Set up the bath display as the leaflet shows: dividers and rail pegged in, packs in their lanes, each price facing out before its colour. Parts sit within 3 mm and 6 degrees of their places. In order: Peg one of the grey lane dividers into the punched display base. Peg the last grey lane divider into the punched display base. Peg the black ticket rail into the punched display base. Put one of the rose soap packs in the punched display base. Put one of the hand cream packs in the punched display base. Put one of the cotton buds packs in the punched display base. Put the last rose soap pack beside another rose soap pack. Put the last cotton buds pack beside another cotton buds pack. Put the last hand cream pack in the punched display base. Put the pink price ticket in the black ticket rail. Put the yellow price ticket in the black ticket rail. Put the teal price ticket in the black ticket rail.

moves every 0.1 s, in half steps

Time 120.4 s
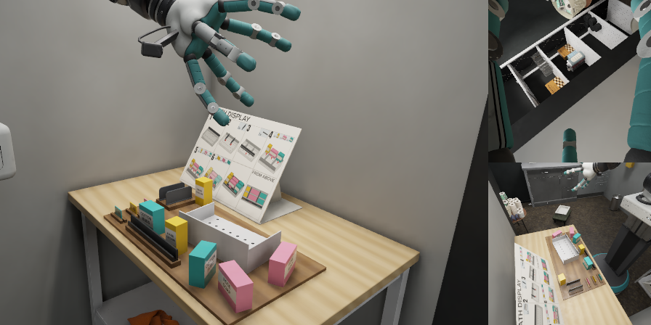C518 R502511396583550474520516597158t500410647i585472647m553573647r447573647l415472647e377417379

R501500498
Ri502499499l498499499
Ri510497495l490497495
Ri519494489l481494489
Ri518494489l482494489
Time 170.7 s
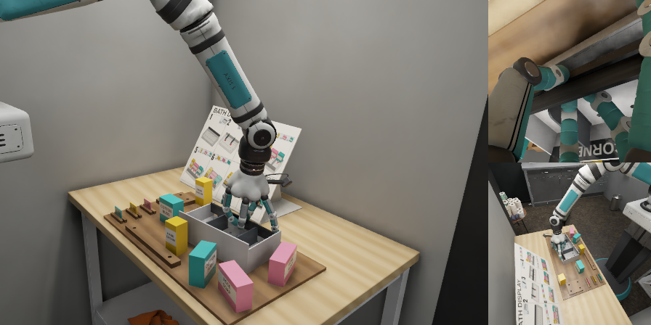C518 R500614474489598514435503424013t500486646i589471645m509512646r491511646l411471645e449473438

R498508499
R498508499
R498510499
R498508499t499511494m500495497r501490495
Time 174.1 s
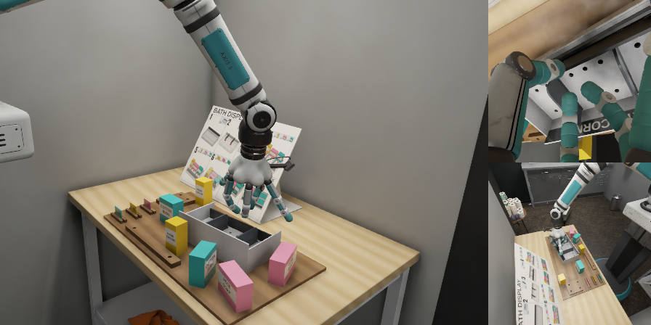C518 R503601470496599514439509421029t500477647i608465634m513518646r487518646l389464631e445464435

R541456427501474456500t500489500m507509500r493510500l497499498
R551470416497468459500t500489500i504499496m508510500r493510500
R555478411493464472500t500489500m508510500r493510500
R560488411490464498500t500489500i503499497m507510500r493510500
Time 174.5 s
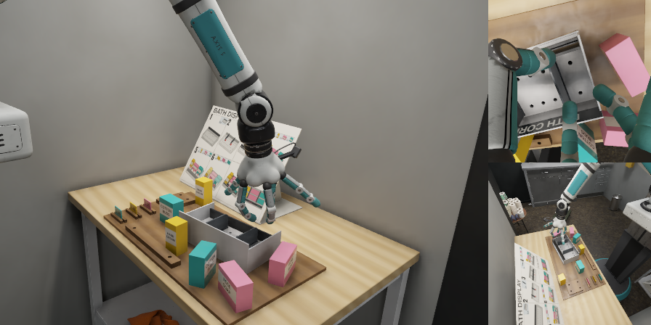C518 R515596452516598514464519409057t500463647i611464630m521529646r479530646l388464630e443455426

R564492413489462523500t500489500m507510500r493510500l499500499
R558502419490464535500t500489500m507510500r493509500
R550514428494470537500t500489500m507510500r493509500l498499498
R535528446494478531500t500490500m506509500r494508500
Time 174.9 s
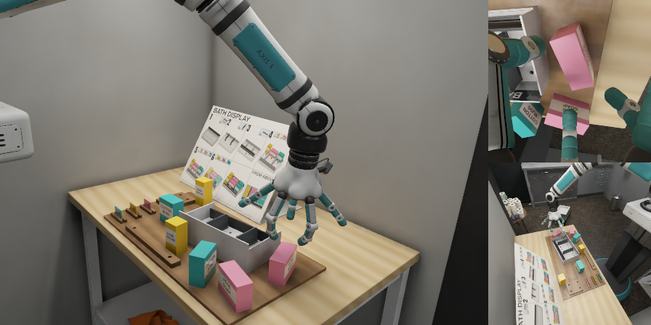C518 R526598436489599509485507401084t500449647i613463629m530541646r471540647l388464630e453469418

R516544472497488516500
R501548494m502503500l499500499
R496528500
hold
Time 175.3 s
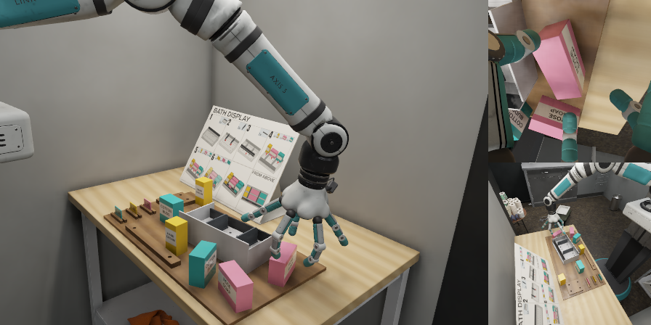C518 R527605434484598507488505401094t500445647i613463629m532545646r468544647l388464630e458480416

hold
R497496501500500500500l498499498
hold
hold
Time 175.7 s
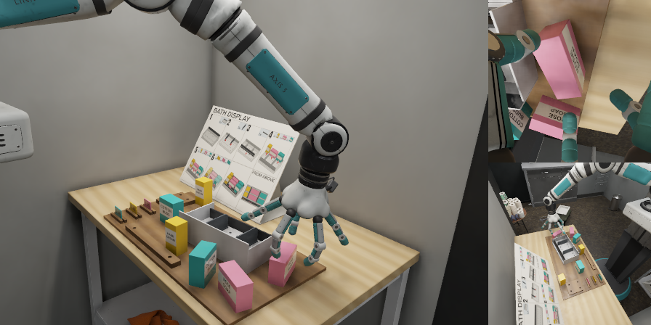C518 R527605434484598507488505401094t500445647i613463629m532545646r468544647l387463629e458480417

Rl499500499
R496500498
R497508501
R496518503
R496526503
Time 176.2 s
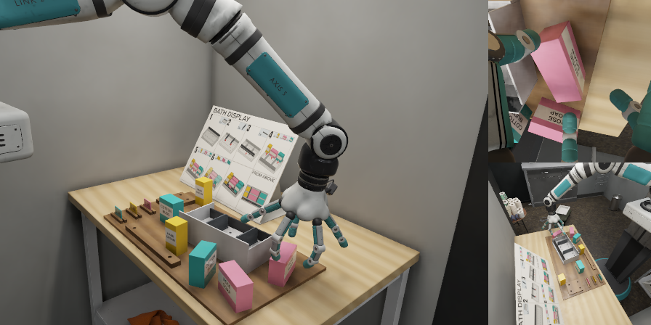C518 R527607434484598507488505401094t500445647i613463629m532545646r468544647l387463629e458482417

R497526501
R497520501
R496516500
hold
